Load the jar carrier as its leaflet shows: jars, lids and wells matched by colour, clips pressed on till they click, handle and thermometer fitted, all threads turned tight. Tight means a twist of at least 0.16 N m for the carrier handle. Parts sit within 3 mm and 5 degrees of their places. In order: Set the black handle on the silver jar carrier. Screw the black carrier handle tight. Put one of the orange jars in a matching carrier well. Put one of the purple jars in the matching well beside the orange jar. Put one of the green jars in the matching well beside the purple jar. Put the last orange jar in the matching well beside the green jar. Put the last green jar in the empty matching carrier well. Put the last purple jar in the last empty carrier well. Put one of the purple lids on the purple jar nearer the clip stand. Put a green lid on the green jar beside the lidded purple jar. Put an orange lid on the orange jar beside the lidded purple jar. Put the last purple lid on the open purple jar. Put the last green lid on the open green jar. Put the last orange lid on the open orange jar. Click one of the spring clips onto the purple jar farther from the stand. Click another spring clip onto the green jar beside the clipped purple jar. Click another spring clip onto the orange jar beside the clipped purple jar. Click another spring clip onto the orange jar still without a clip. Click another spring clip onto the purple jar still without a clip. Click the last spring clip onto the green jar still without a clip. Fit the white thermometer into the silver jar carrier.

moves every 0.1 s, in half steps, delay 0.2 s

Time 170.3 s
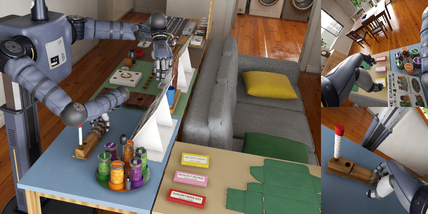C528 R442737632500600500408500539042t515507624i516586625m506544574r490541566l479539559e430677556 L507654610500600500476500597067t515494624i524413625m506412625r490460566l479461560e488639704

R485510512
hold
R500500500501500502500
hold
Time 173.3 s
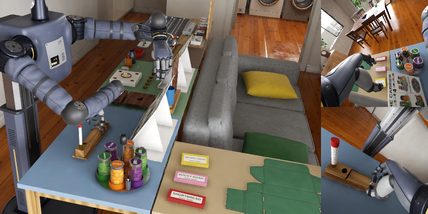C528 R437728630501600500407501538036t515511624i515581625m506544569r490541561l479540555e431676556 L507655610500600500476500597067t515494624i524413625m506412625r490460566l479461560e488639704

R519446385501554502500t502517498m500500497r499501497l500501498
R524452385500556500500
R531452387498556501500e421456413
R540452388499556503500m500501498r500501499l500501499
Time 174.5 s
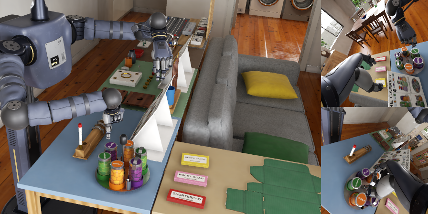C528 R464698562500600500501500600036t516511624i515581625m507545563r490542556l478541551e395655511 L507655610500600500476500597067t515494624i524413625m506412625r490460566l479461560e488639704

R525588466498520501500e497530508
R514594482499512498500e500536511
R506576493e499528509
R502550499
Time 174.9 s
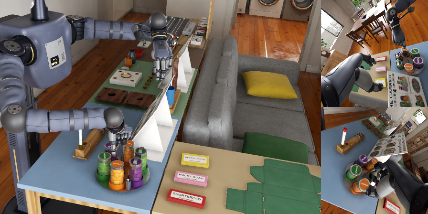C528 R471712553499600500520500598036t516511624i515581625m507545563r490542556l478541551e394658511 L507655610500600500476500597067t515494624i524413625m506412625r490460566l479461560e488639704

R500524500
R500508500
hold
hold
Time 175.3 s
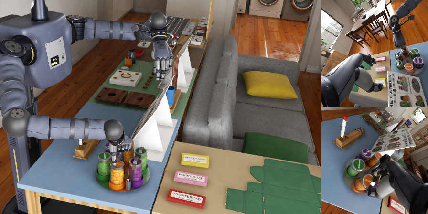C528 R472722552500600500521500598036t516511624i515581625m507545563r490542556l478541551e394663513 L507655610500600500476500597067t515494624i524413625m506412625r490460566l479461560e488639704

R500512504t501521497i501480497r500501500
R500526506500498500500t502533493i503469493m500500501
R500532504t503537491i504465490
R500530500t503538491i505463490m500501500
R500530500m500500499
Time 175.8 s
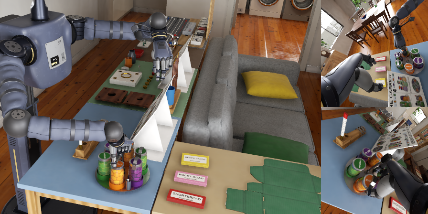C528 R472725553500600500520500598036t516512624i514581625m507545563r490543556l478541551e395665514 L507655610500600500476500597067t515494624i524413625m506412625r490460566l479461560e488639704

R500528500
R498526501
R498530501
hold
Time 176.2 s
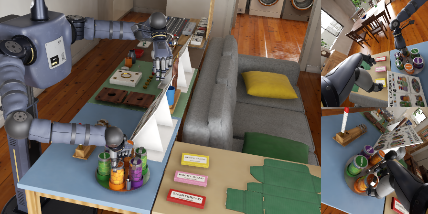C528 R472729553501600500521500598036t516512624i516580625m507545563r490543556l478541551e395666515 L507654610500600500476500597067t515494624i524413625m506412625r490460566l479461560e488639704

R498526501
R498516501
R498504501
R498496501
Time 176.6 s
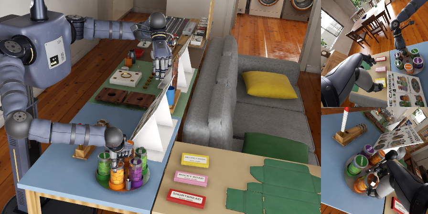C528 R472729553501600500521500598036t516511624i516579625m507545563r490543556l478541551e395667515 L506654610500600500476500597067t515494624i524413625m506412625r490460566l479461560e488639704

R498490501
hold
hold
hold
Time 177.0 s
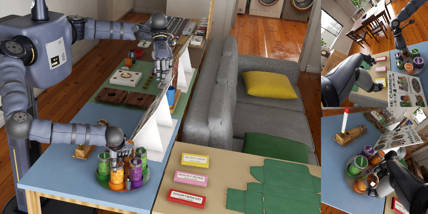C528 R472729553500600500520500598036t516511625i516580625m507545563r490543556l478541551e395666514 L507655610500600500476500597067t515494624i524413625m506412625r490460566l479461560e488639704

hold
R500498500
R500502500
hold
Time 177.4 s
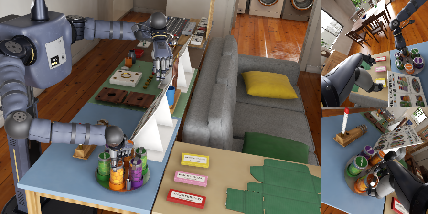C528 R472728553500600500520500598036t516511625i516580625m507545563r490543556l478541551e395666514 L507655610500600500476500597067t515494624i524413625m506412625r490460566l479461560e488639704

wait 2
Rt501520497i501481497
R500500500t499500500i500499500
Rt500498500i500501500
Rt500498500i500503500
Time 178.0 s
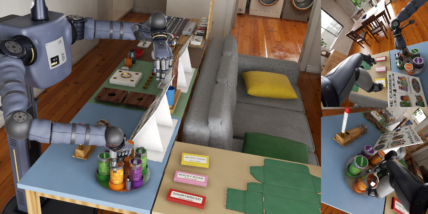C528 R472729553500600500520500598036t516511625i516580625m507545563r490543556l478541551e395666515 L507655610500600500476500597067t515494624i524413625m506412625r490460566l479461560e488639704

R500498500t500497500i500503500
R500494500t500493499i500508500m500499503r500499502l500499501
R498480501t500492500i500508500m500499507r500499504l500499504
R498460501t499495500i499506500m500499508r500499503l500499503
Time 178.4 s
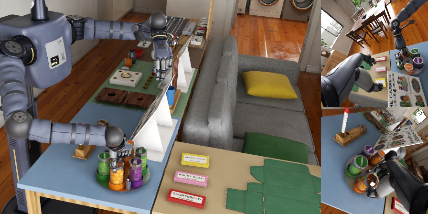C528 R472729553501600500520500598041t516508625i516583625m507545563r490543556l478541551e395666515 L507655610500600500476500597067t515494624i524413625m506412625r490460566l479461560e488639704

R500426500t499499500i499502500m500500506r500499506l501499505e500462485
R500398500m500500505l501499504
R501390502t500502500r500499505l501499504
R497400508501498502500r500500502l500500502
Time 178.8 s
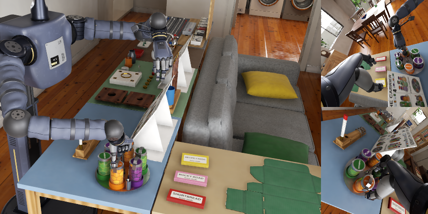C528 R472719553501600500520500598051t515501624i515591625m507543571r490541561l478540555e394662513 L507655610500600500476500597067t515494624i524413625m506412625r490460566l479461560e488639704

R489434528501486502500r500500502
R481472555501474502500l500500501
R471510585500460500500m500500501
R464534605500452500500e540522525
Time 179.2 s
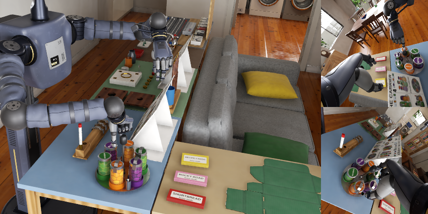C528 R471699555500600500516500599050t515503624i515591625m507543574r490541565l479539559e395655511 L507655610500600500476500597067t515494624i524413625m506412625r490460566l479461560e488639704

R460550612501448502500e547524531
R460554610500448500500
R460556610500448500500
R460556610500450500500
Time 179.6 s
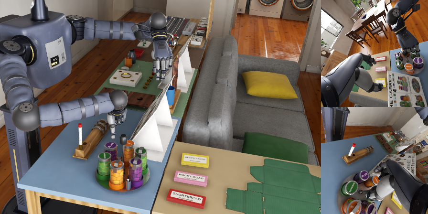C528 R464705576500600500482500598049t515503624i515591625m507543574r490541566l479539560e403659516 L507655610500600500476500597067t515494624i524413625m506412625r490460566l479461560e488639704

R461556608500450500500
R461556608500450500500
R460556610501450502500
R460554610501448502500e556532592
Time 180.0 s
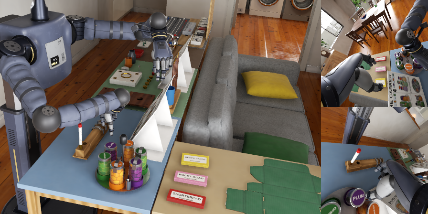C528 R454719603500600499442501582049t515503624i515591625m507543575r490541566l479539560e418669532 L507655610500600500476500597067t515494624i524413625m506412625r490460566l479461560e488639704

R461554608502448499500e552528600
R461554608502450499500e544528607
R462554605500452500500
R466548595499456498500e519532613
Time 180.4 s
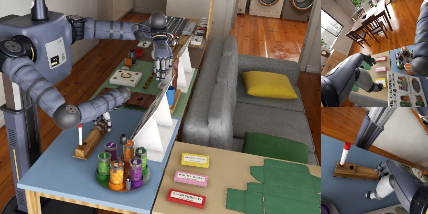C528 R447730624500600500418500557049t515503624i515591625m507543575r490541566l479539560e428675548 L507655610500600500476500597067t515494624i524413625m506412625r490460566l479461560e488639704

R472534571502468499500e500536588
R481520544502480499500e496524555
R492510518500490500500
hold
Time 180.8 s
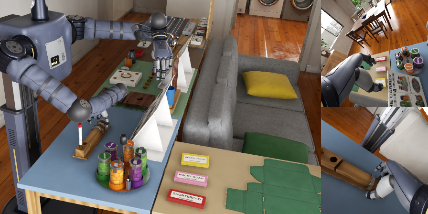C528 R439740644500600500404500529049t515503624i515591625m507543575r490541566l479539560e432682571 L507655610500600500476500597067t515494624i524413625m506412625r490460566l479461560e488639704

R500500500
hold
hold
hold
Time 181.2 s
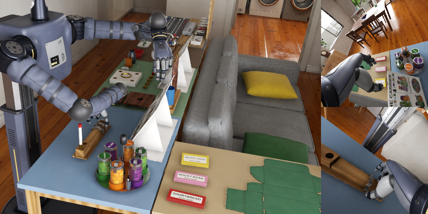C528 R438741647500600500403500524049t515503624i515591625m507543575r490541566l479539560e432683575 L507655610500600500476500597067t515494624i524413625m506412625r490460566l479461560e488639704

R499516498t500505500i500495500
R500532500e486522508
R500536500t500505500i500495500e478532511
R500530500t500504500i500495500e484522508
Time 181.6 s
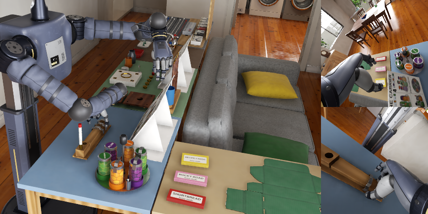C528 R438742647500600500403500524048t515504624i515590625m507543575r490541566l479539560e432683575 L507655610500600500476500597067t515494624i524413625m506412625r490460566l479461560e488639704

R500516500t500504500i500495500e493508505
Rt500504500i500495500
R500500500t500499500i500500499
Rt500505500i500495500m500500499r500500499l500500499
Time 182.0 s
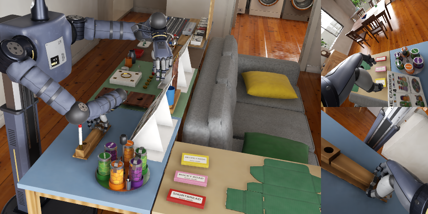C528 R438749647499600500403500524039t515509624i515583625m507543575r490541566l479539560e429688577 L507654610500600500476500597067t515494624i524413625m506412625r490460566l479461560e488639704

R500498500t501511499i501489499m500500497r500500497l500500497
R500484500t501517499i501484499l501500497
R501464497500502500500m500500497r500500497
R505434490500506500500t501517498i502483498m500500497r500500497l501501497
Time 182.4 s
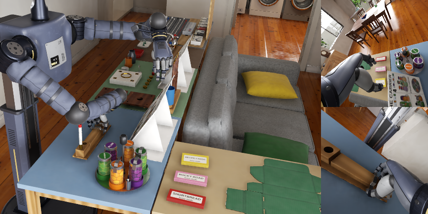C528 R438749647500600500403500524037t515510624i515581625m507543573r490541565l478539559e429688577 L507655610500600500476500597067t515494624i524413625m506412625r490460566l479461560e488639704

R508414476500516500500m500500497
R517416444500534500500m500500497r500500497
R525432415500552500500m500500497r500500497l500500498
R531454400500560500500
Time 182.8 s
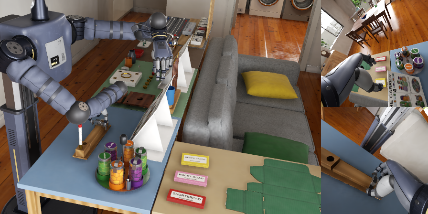C528 R439735645500600500405500530036t515512624i516581625m507544569r490541561l479540555e430684571 L507655610500600500476500597067t515494624i524413625m506412625r490460566l479461560e488639704

R535472398500564500500m500500497r500501497l500500498
R542482404501566502500
R548484410501566502500e448484417
R558484417500564500500m500501498r499501499l500501499
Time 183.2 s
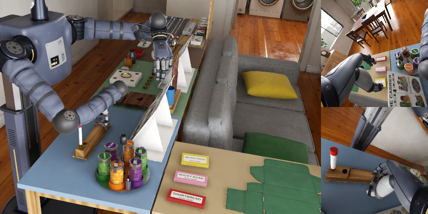C528 R446724625501600500426501567036t515512624i516581625m507544566r491541558l479540553e422682547 L507655610500600500476500597067t515494624i524413625m506412625r490460566l479461560e488639704

R569484424499564498500
R578486431498564501500
R584486435498564501500
R584492441500560500500
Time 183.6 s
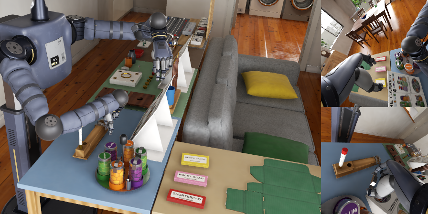C528 R458721606500600500466500594036t515512624i516581625m507544563r490542557l479541551e412679532 L507655610500600500476500597067t515494624i524413625m506412625r490460566l479461560e488639704

R576500448499554498500
R555510465499540498500
R531518481499522498500
R512514493499508498500
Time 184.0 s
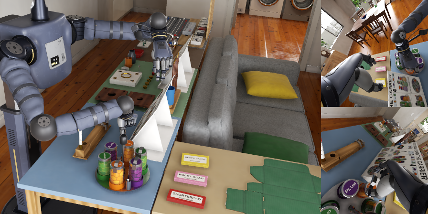C528 R476719593499600500511500599036t515512624i516581625m507545563r490542557l478541551e410677529 L507655610500600500476500597067t515494624i524413625m506412625r490460566l479461560e488639704

hold
hold
hold
R498514501t503526496i502473495r500501500l500501500
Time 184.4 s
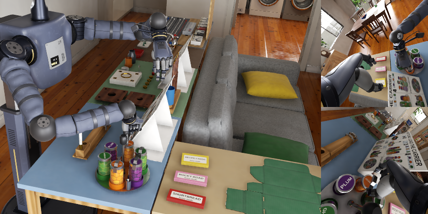C528 R480722590500600500521500598036t515512624i516581625m507545563r490542557l478541551e409677529 L507655610500600500476500597067t515494624i524413625m506412625r490460566l479461560e488639704

R499526503500502500500t503535492i503464491
R499532503t503536491i503464490
R501530502t503538490i504464489r500501499
R500530500
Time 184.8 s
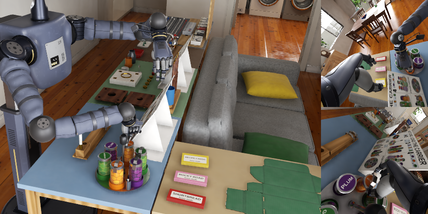C528 R480725591500600500522500598036t516512624i515580625m507545563r490543557l478542551e409679530 L507655610500600500476500597067t515494624i524413625m506412625r490460566l479461560e488639704

R498526501
R497526499e498502501
R497528499
R499528496
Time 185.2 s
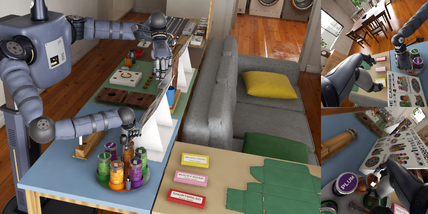C528 R480729591501600500522499597036t516511624i515579625m507545563r490543556l478542551e408680531 L507654610500600500476500597067t515494624i524413625m506412625r490460566l479461560e488639704

R497524497
R497514497
R497504497
R499496498
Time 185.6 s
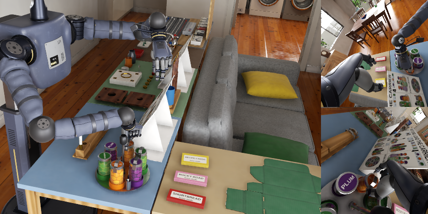C528 R480729591501600500522500597036t516510624i515579625m507545563r490543556l478542551e408680531 L506654610500600500476500597067t515494624i524413625m506412625r490460566l479461560e488639704

R499490498
R497488499
hold
hold
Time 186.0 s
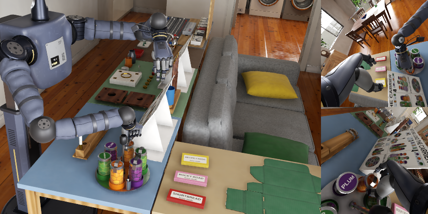C528 R480728591500600500522500598036t516511624i515579625m507545563r490543556l478542551e408679530 L507655610500600500476500597067t515494624i524413625m506412625r490460566l479461560e488639704

hold
R500502500500496500500
R500506500
R500504500500496500500
